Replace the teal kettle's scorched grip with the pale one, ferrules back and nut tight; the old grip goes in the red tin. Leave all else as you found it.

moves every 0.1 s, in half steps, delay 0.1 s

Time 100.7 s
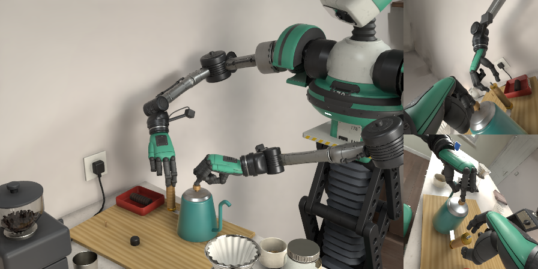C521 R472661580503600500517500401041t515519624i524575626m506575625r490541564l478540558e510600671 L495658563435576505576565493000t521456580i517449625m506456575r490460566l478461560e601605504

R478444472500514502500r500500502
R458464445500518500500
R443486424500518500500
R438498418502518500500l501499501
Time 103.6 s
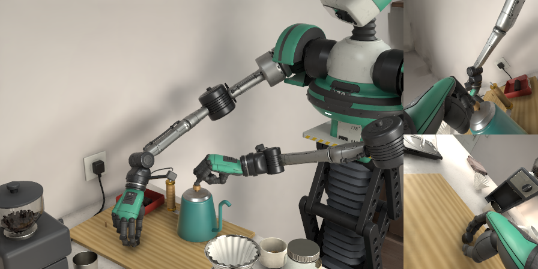C521 R449694548500600500468500405027t515526624i523568625m506569625r490540565l479539559e510620627 L495658563435576505576565493000t521456580i517449625m506456575r490460566l478461560e601605504

Rt500502500i500496500m500496500l500500501
Rt500503500
Rt500504500i500495500m500496500
Ri500495500m500496500
Rt500498500i500501500m500496500
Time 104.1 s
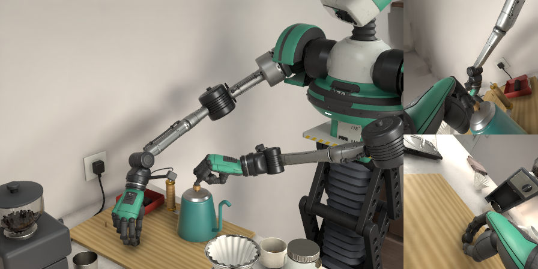C521 R449694548500600500468500405021t515528624i524564626m506564625r490541566l478539560e510620627 L495658563435576505576565493000t521456580i517449625m506456575r490460566l478461560e601605504

Rm500496500
Rt500502500i500497500m500501500
Rt501508499i500494499m500499499r500500499l501500499
Rr500500497l501500497
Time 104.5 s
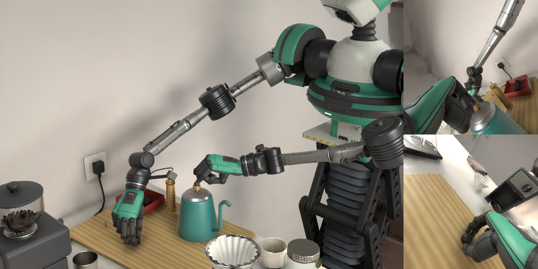C521 R448694548500600500468500405021t515527624i524563626m506562625r490541566l478539559e510620628 L495658563435576505576565493000t521456580i517449625m506456575r490460566l478461560e601605504

Rt500506499
Ri499495499m500498500r500500497
Rt501507498r500500497l500500498
Rt502508498i499494498m500497499l500500498
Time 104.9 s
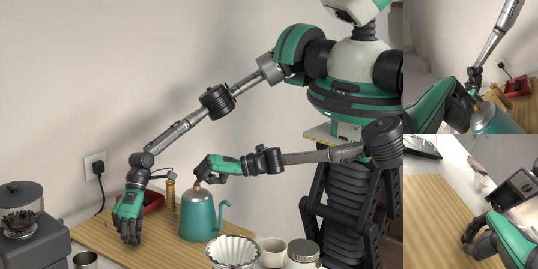C521 R448694548500600500468500405019t514529624i524563626m506561625r490540563l479539557e510620628 L495658563435576505576565493000t521456580i517449625m506456575r490460566l478461560e601605504

Rt502509498r500500497l501501498
R498500500r500500497l501501498
R498488500500498500500l500501498
R498470498500496500500t501509498i499494498r500501497l500500498e488484514
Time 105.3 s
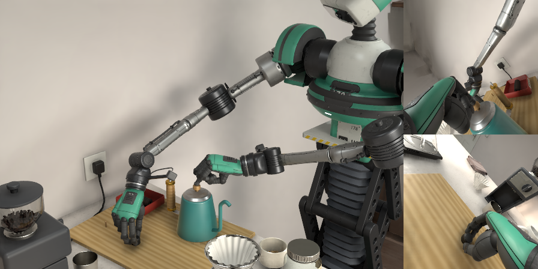C521 R448694548500600500468500405018t515529624i524563626m506561625r490540560l479540554e510620628 L495658563435576505576565493000t521456580i517449625m506456575r490460566l478461560e601605504

R498446498500492500500l500501498e483474522
R500426500500486500500
R498408500500482498500t502510498i498493499m500497499r499501499l500501499
R498398500500482498500t502511497i498493498l500501499
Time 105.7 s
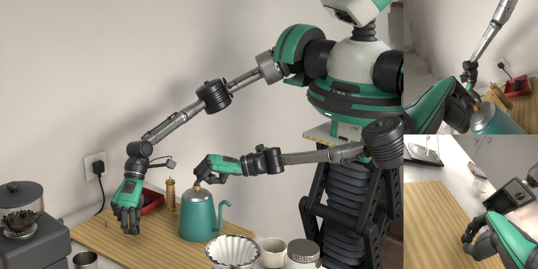C521 R448683548499600500474500403018t515529624i524562625m506561625r490541557l479541552e507615632 L495658563435576505576565493000t521456580i517449625m506456575r490460566l478461560e601605504

R500394500500480498500i498492498m500496499r499501499
R505398507500478498500r500501499
R522416528500476498500
R538438552500476498500
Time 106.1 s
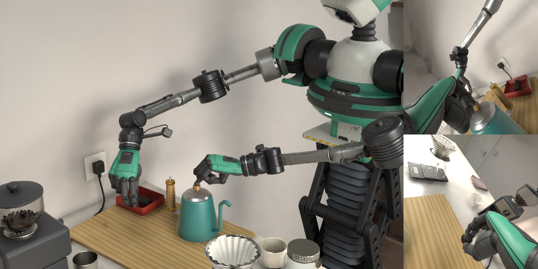C521 R450658549500600500491500400017t515529624i524563626m507561625r490542556l478542551e503607639 L495658563435576505576565493000t521456580i517449625m506456575r490460566l478461560e601605504

R552468573500478498500e504482590
R558490584500478498500e513480599
R562502586500480498500
R560504582500480498500
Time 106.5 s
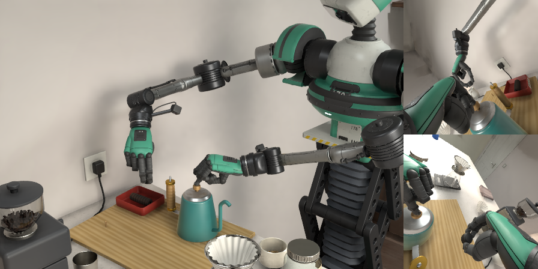C521 R460652563499600500506500400017t515529624i524563626m507560625r490543556l478542551e505603654 L495658563435576505576565493000t521456580i517449625m506456575r490460566l478461560e601605504

R552506569501482496500
R540510555503486496500
R523518534
R508522515500498498500
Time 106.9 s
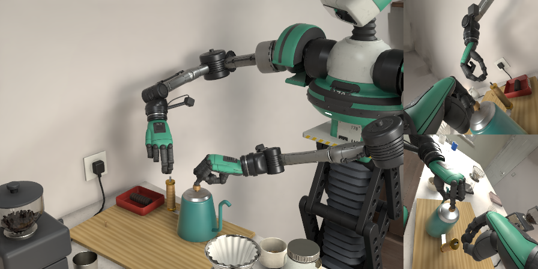C521 R472653579499600501519501402017t515529624i524563626m507560625r490543556l478542551e510598672 L495658563435576505576565493000t521456580i517449625m506456575r490460566l478461560e601605504

R501518504
hold
hold
hold
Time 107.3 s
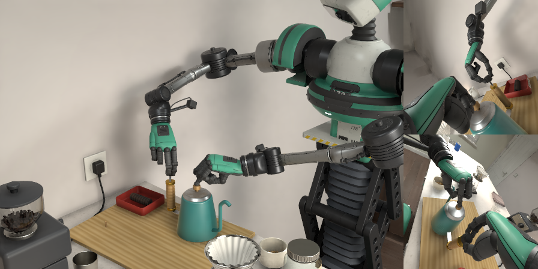C521 R473656580500600500519500402017t515529624i524563626m507560625r490543556l478542551e511598672 L495658563435576505576565493000t521456580i517449625m506456575r490460566l478461560e601605504

hold
R496502497
R494506497
R494510497500500502500
R496512497
R498512500
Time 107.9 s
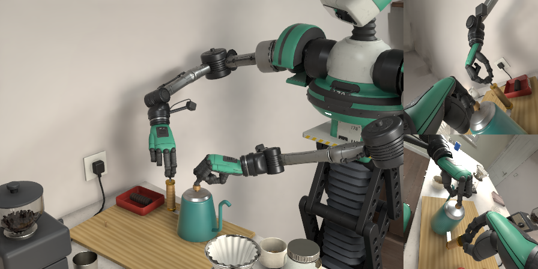C521 R472657580499600500519500402017t515529624i524563626m507560625r490543556l478542551e511598672 L495658563435576505576565493000t521456580i517449625m506456575r490460566l478461560e601605504

R498512500
R498512500
R498512500
R498510500
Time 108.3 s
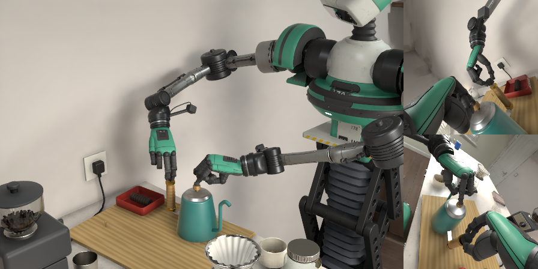C521 R472660580499600500519500402017t515529624i524563626m507560625r490543556l478542551e511599671 L495658563435576505576565493000t521456580i517449625m506456575r490460566l478461560e601605504

hold
hold
R498500500500522498500t501513496i499491497m499495497
R498500502500546498500t501516495i499490497m499494497
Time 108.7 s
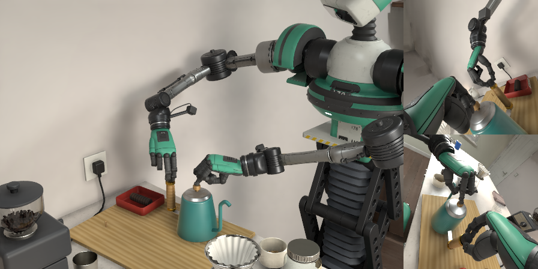C521 R472660580500600500513500401017t515529624i524563626m506560625r490543556l478542551e511599672 L495658563435576505576565493000t521456580i517449625m506456575r490460566l478461560e601605504

R498500502500562498500t501517495
R500500502500572500500
R502500502500576500500
R502502500500576498500
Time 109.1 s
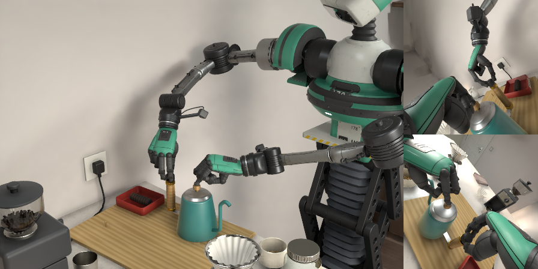C521 R472660580500600501469501405016t514530624i524562626m506561625r490543556l478542551e513595677 L495658563435576505576565493000t521456580i517449625m506456575r490460566l478461560e601605504

R502502500500576498500
R502502500500582500500t504515496i498489497m500493497
R502502498502594500500
R500502498502604500500e479546450
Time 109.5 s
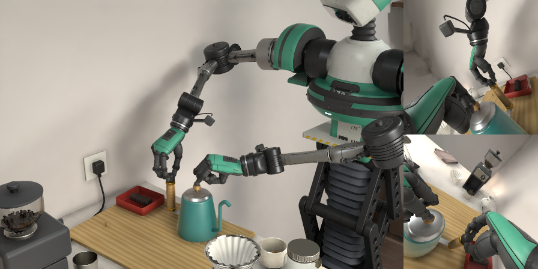C521 R473660580500600500421500439016t513530624i524562626m506561625r490543556l478542551e514595678 L495658563435576505576565493000t521456580i517449625m506456575r490460566l478461560e601605504

R500502498502608500500
R498502498502600498500t503509498i499494498m500496499
R498502498502578498500t500501500i500499500m499500500
R498502498502540500500t500499500i500501500m500501500
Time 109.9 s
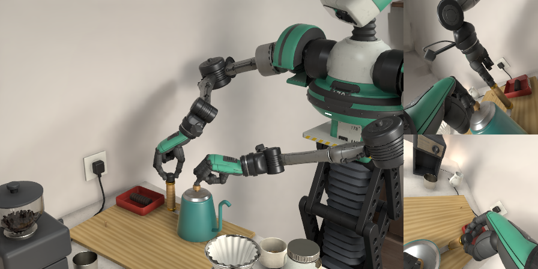C521 R473660581500600499401500515018t513529624i525562626m506561625r490543556l478542551e509608663 L495658563435576505576565493000t521456580i517449625m506456575r490460566l478461560e601605504

R498502498502490498500i500503500m500502500
R500502498502446498500t501499500i500503500m500503500
R500502500502410498500t501498500i500504500m500503500
R500500502500394500500t501496500i500506500m500505500r500498502l500499501
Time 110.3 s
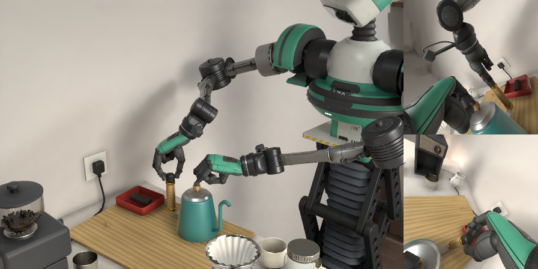C521 R473660580500600501402500482023t513527624i525565626m506564625r490543556l478542551e510603669 L495658563435576505576565493000t521456580i517449625m506456575r490460566l478461560e601605504

R500500502498394500500t501498500m501505501r500498506l501498505
R498498500498400500500t502499500i499502500r500500505l500499504
R496498499498410500500m500501500r500500503l500499503
R492498499498420500500r500500502l501498503
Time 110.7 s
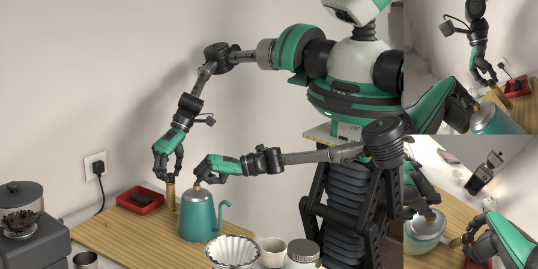C521 R473660580500600501440501420030t515525624i524569626m506569626r490541561l478540555e514594678 L495658563435576505576565493000t521456580i517449625m506456575r490460566l478461560e601605504

R492500499498426500500r500500502l501498503
R494500497498424500500i500500499r500500502 Li501503499
R496500497498422498500m500501500r500500502l500500502
R496500497498418498500r500500502
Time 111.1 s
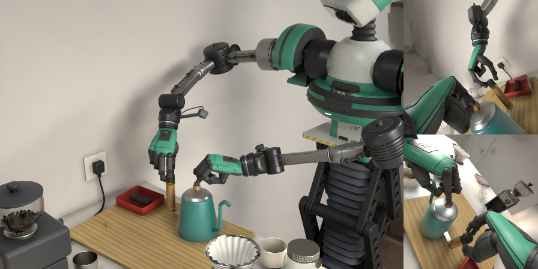C521 R472660580500600501493501400029t515525624i524569625m506568625r490541564l479538558e512596675 L495658563435576505576565493000t521456580i517449625m506456575r490460566l478461560e601605504

R496500497500404500500r500500502e475536439
R497500495500390500500l500501501
R497500495500384500500r500499501
R499502496502384500500 Li500503499
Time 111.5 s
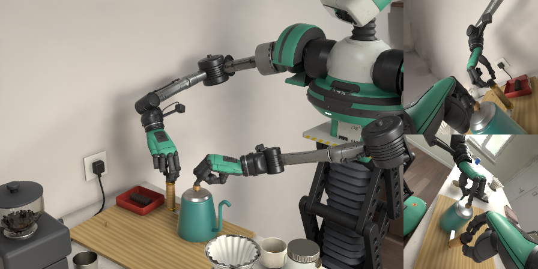C521 R472660580500600499565500424030t515525624i524569625m506569625r490541566l479539559e507605659 L495658562435576505576565493000t521456580i517449625m506456575r490460566l478461560e601605504

R498500498502384500500
R500500498502388500500e481494388
R500500498504410501500
R498498500504436501500
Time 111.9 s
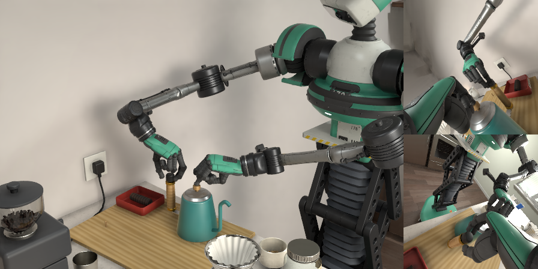C521 R473660579500600499600499493030t515525624i524569625m506569625r490540566l479539560e503605637 L495658563435576505576565493000t521456580i517449625m506456575r490460566l478461560e601605504

R498500502504466501500
hold
hold
hold
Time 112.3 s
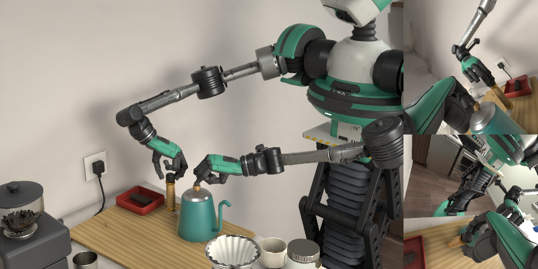C521 R473660579500600500600500508030t515525624i524569625m506569625r490540566l479539560e503605633 L495658563435576505576565493000t521456580i517449625m506456575r490460566l478461560e601605504

R502502502t500504500i500498500m500497500 Li500503498
R505502505t500505500i500496500m500495500
Rt500505500
R500500500500504500500i500496500m500496500
R498502500500524500500t501505499i500499500m500499500
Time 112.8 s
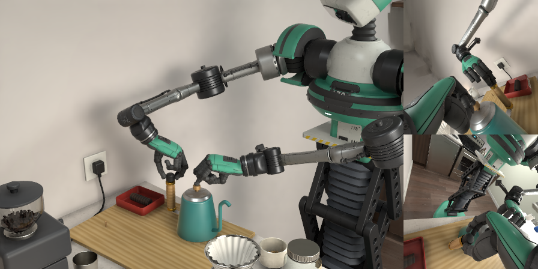C521 R473660580500600500600500507022t515528625i524566625m506565625r490540566l479539560e503605635 L495658563435576505576565493000t521456580i517449625m506456575r490460566l478461560e601605504

R496502499500550500500t502516495i499495498m500494497r500501498l500500498
R496502499500580500500t502521493i499493498m500492496r500500497l501500497
R494502499500604500500t503521493i499492498m500491496r500500497e512500595
R496500501498614500500t503521492i499491497m500491496r500500497l501501497
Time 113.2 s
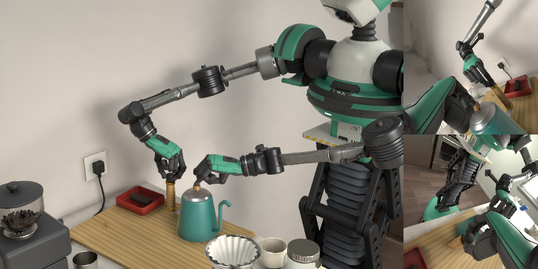C521 R473660580499600501593501463018t515531624i524564625m506563624r490540564l479539557e504606648 L494658563435576505576565493000t521456580i517450625m506456575r490460566l478461560e601605504

R496500501498616500500t503523491i498489496m499489495r500500497
R496500499498618500500t503524490i498488496m499488495r500500497l500500498
R496500499498616500500t503524491r500500497l500500498
R496498499498602502500i498487496l500500498
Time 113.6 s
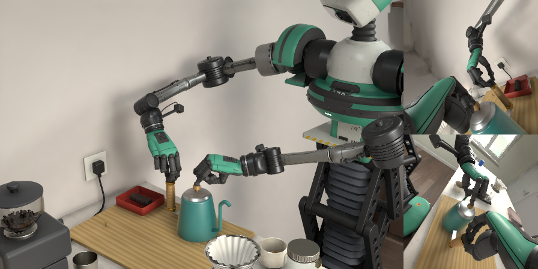C521 R473660580500600502532502405017t515532623i524565625m506563624r490540560l479540555e510600670 L495658563435576505576565493000t521456580i517449625m506456575r490460566l478461560e601605504

R498498500498588502500t502523491r500501497l500501498
R498498498498580500500t502521492i498489497m500490496l500501498
R498500500498576500500t502519493m500491496
R500500500498574500500t502518494i499491497m500492497r499501499l500501499
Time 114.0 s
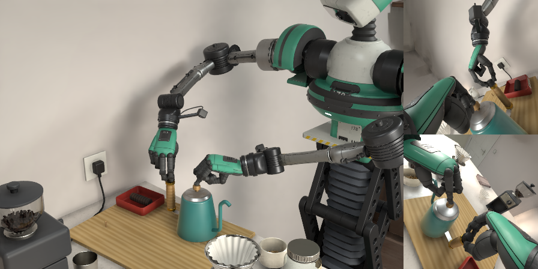C521 R473660580500600501467501406017t515532624i523564625m506563624r490541557l478541552e514594678 L495658563435576505576565493000t521456580i517449625m506456575r490460566l478461560e601605504

R500500498500576500500t501516495l500501499
R500502498502586500500t501515495i499492497m500493497r499501499
R500502498502596500500t501514495i499493498r500502499e485526469
R498500500500604500500t502515495
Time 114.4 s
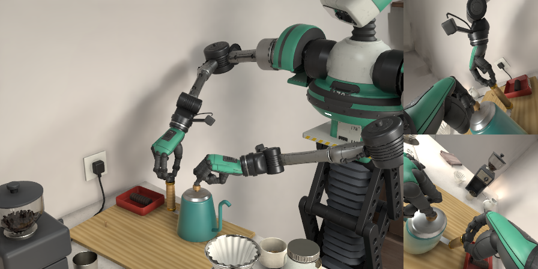C521 R473660580500600500419500442017t514532624i524564624m506563624r490542556l478542551e512597675 L494658563435576505576565493000t521456580i517449625m506456575r490460566l478461560e601605504

R496500499502610500500t502516495i498492498m499492497 Li500502499
R496500499502600500500t501508498i499496499m500496499r500499500
R496500499502576500500t499500500i500501500m500501500
R496500501502528500500t500499500m500502500
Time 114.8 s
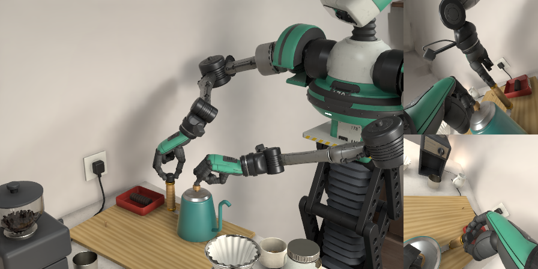C521 R473660580500600499401500512018t515531624i524564625m506563625r490543556l478542551e509608662 L495658563435576505576565493000t521456580i517449625m506456575r490460566l478461560e601605504

R498502502502478498500i500503500m500502500
R498502502502434498500t501500499i500503500m500503500
R500502502502402498500t500500499i500502500
R500500502500392498500i500499500
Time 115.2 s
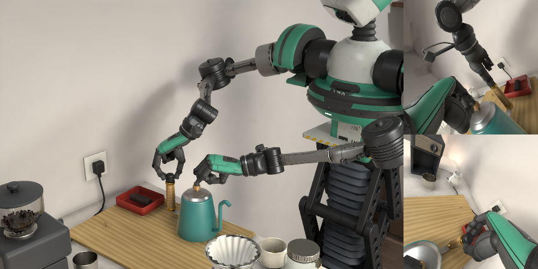C521 R473660580500600500401500487024t515528624i524567625m506566625r490542556l478542551e511601670 L495658563435576505576565493000t521456580i517449625m506456575r490460566l478461560e601605504

R500500500498394500500
R498500500498402500500t500498500i500499500r500499502l500499501
R496500499498414500500l501498502
R494498497498422500500t500498501
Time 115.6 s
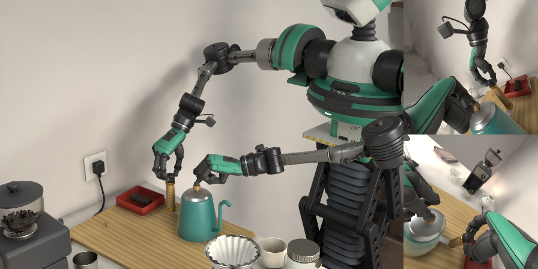C521 R473660580500600502437501422025t515528623i524567625m506567625r490541557l478541551e514593678 L495658563435576505576565493000t521456580i517449625m506456575r490460566l478461560e601605504

R494498497498424500500r500500502
R494500499498424498500i500501500m500501500l500500501
R494500497498422498500t500499500r500500503l500500502
R496500497498414498500r500500503
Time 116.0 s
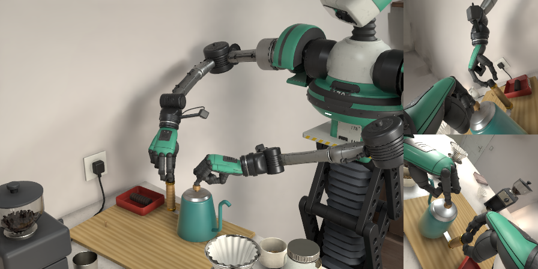C521 R473660580500600501483501402026t514526624i524567625m506567625r490541559l479540553e513595676 L495658563435576505576565493000t521456580i517449625m506456575r490460566l478461560e601605504

R498500498500400500500l501499502
R498502498500388500500r500500502l500500502e469538412
R498502498500384500500r500500502l500500502
R500500498502384500500r500500502l500500503
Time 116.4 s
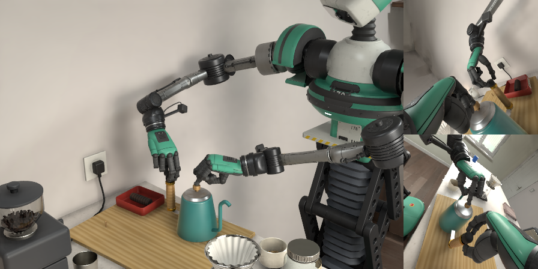C521 R472660580500600500562500421028t514525624i524568625m506568625r490541562l478540556e506604658 L495658563435576505576565493000t521456580i517449625m506456575r490460566l478461560e601605504

R502500498502384500500i500501501m500501501r500500502l500500502
R502500498502394500500 Li500503499
R502500500504416501500r500500502l500500501
R502500500504446501500
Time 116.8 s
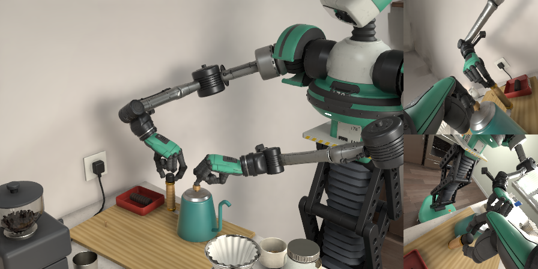C521 R473660580500600498600500490029t514525624i524569626m506569625r490541564l478540558e503606638 L495658563435576505576565493000t521456580i517449625m506456575r490460566l478461560e601605504

R500502502504474501500r500499501
Rl501500501
Li500503498
hold
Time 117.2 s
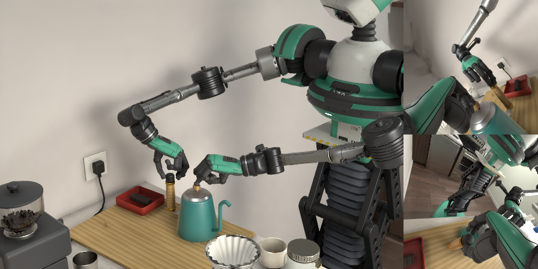C521 R474660580500600500600500508029t514525624i524569626m506569626r490540566l479539560e503606635 L495658563435576505576565493000t521456580i517449625m506456575r490460566l478461560e601605504

Rt501504501i500494500m500494500
R496502497
Rt501505500
Rt501508498i499497499m500497499l500500499
R498502500500512500500t501509497i499497498m500497498r500500497l500500497e498494510
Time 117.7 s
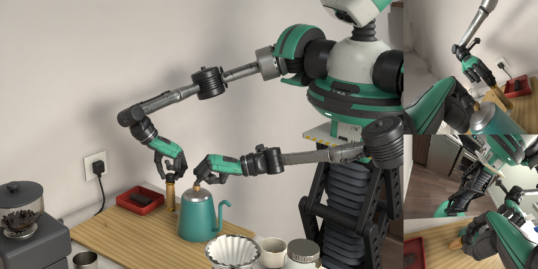C521 R473660580500600500600500508021t515528625i524563626m506564626r490540566l479539560e503606635 L495658563435576505576565493000t521456580i517449625m506456575r490460566l478461560e601605504

R496502499500534500500t500507498
R496500499500562500500t501510497i500494499m500495498r500500497
R496500499500592500500t502514496i499492498m499492497r500500497l501501498 Li500503498
R494500499498610500500t502520493i498488497m499489496l501501498
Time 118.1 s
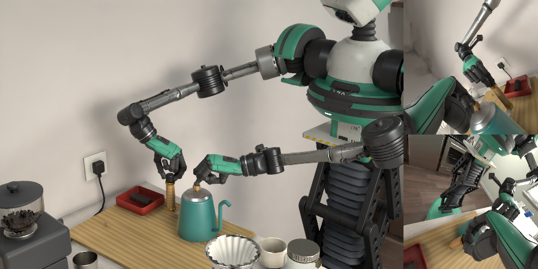C521 R473660580500600501598500483019t515530624i524563625m507564625r490540563l479539557e503605640 L494658563435576505576565493000t521456580i517449625m506456575r490460566l478461560e601605504

R494500499498616500500t503521493m499489496r500500497l501501498e521484615
R494500501498616500500t502521493i498488496r500500497l500500498
R494500501498616502500t502520494l500500498
R494500499498608502500t501517495i498490497m500491497r500501497l500500498
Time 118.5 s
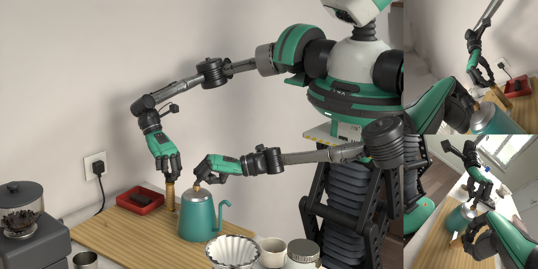C521 R473660580500600501543501410017t515531624i524563625m505563625r490540559l479540554e509601668 L495658563435576505576565493000t521456580i517449625m506456575r490460566l478461560e601605504

R496498499498594502500t501513496i498492497m500493497l500500498
R496500501498582500500t500510497i498493498m501495498l500501498
R496500501498578500500t500507498i499495499m501497499r499501499
R498500502500576500500t500505499i499495499r499502499l500501499
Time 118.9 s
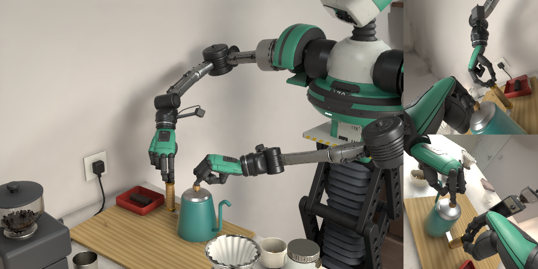C521 R473661580501600501476501403018t515531624i524563625m506563625r491541557l479541551e513594677 L495658563435576505576565493000t521456580i517449625m506456575r490460566l478461560e601605504

R500500502502576500500i499495499m500497499
R500502500502580500500t500504499r500501500l500500501
R500502500500590500500t500503499i499496499m500497499r500500501 Li501504498
R500502500500600500500t500502499m500498499r500500502l501499502
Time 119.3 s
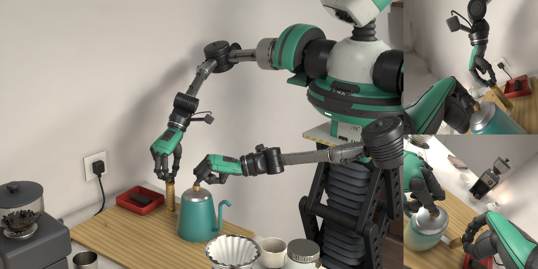C521 R473660580500600501426501433019t515530624i524564626m507564625r490542556l478542551e513596676 L494658563435576505576565493000t521456580i517449625m506456575r490460566l478461560e601605504

R498502500502608500500r500499503l501499502
R498502500502608500500i499497499r500500502
R498502500502590500500t500501500i500499500m500499500r500500499l500500499
R498500500504560501500t500501500i500501500m500501500
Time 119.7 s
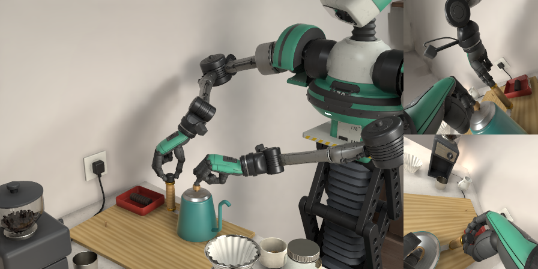C521 R473660580500600499400500504020t514529624i524563626m507563625r490542559l479541553e509608663 L494658563435576505576565493000t521456580i517449625m506456575r490460566l478461560e601605504

R500500500504508499500t501500500i500502500m500502500
R500502500502458498500t501499500i500503500m500503500l500501499
R500502500500420498500t501498500i500503500m500504500l500501500
R500502500500396498500t501497500i500504500m500504500 Li500503498
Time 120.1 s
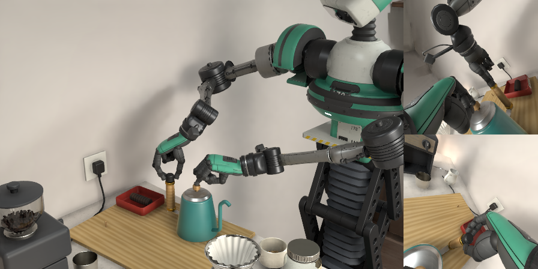C521 R473660580500600500400500498024t514527624i524566626m507566625r490542557l478541552e510605668 L494658563435576505576565493000t521456580i517449625m506456575r490460566l478461560e601605504

R500500500500392500500i500504500r500500502l500499502
R500498500498396500500i500502500r500500504l500498504
R498498500498406498500r500499503l500500503
R494500499498418498500r500497504l501499504
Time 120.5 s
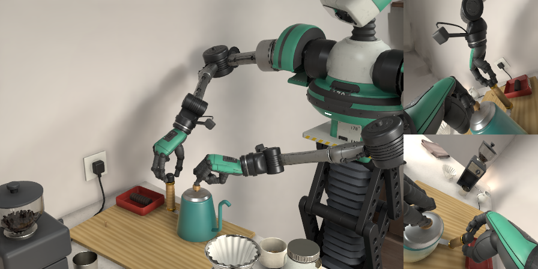C521 R473660580500600502430501428030t515525624i524569626m507569625r490542560l478540555e514595678 L494658563435576505576565493000t521456580i517449625m506456575r490460566l478461560e601605504

R494500497496422499500r500498504l501499504
R494498497496422499500
R494498497498422500500
R496500497500418498500r500501501l500500501
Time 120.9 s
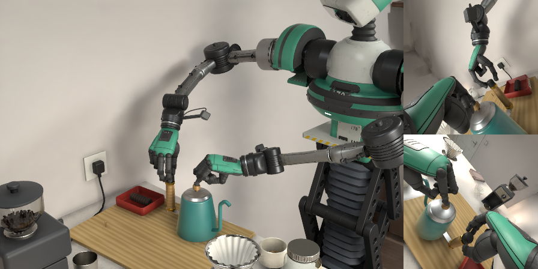C521 R472660580499600501482501402030t515525624i524569626m507569625r490539564l479539559e513596676 L494658563435576505576565493000t521456580i517449625m506456575r490460566l478461560e601605504

R499502496500406498500r500501501
R499500496498394498500r500501501
R498500498500386498500r500500501e471536402
R500500498500384500500
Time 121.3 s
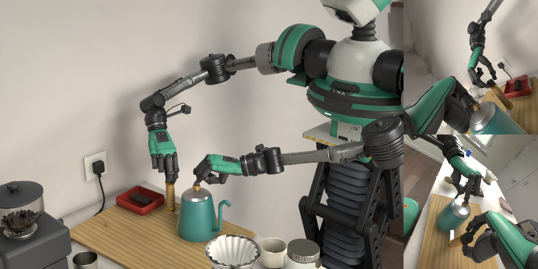C521 R472660580500600500552500415030t515525624i524569626m507569625r490540566l478539559e507605660 L494658563435576505576565493000t521456580i517449625m506456575r490460566l478461560e601605504

R503500496502382500500
R504500499502386500500
R502498498502406500500
R500498500504430501500
